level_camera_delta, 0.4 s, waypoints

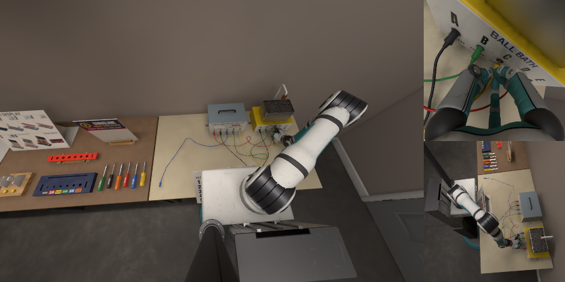R 477 940 550, -5 68 73, 96 24 -16, 7, tips 0 -11 146, 9 -3 146, 7 9 145, -6 11 146, -12 -6 146. Base. Camera 1792, 0 89 45, 100 0 0

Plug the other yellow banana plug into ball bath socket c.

R500500504500500500493t500503498i494502497m497496497r503492496l506504496
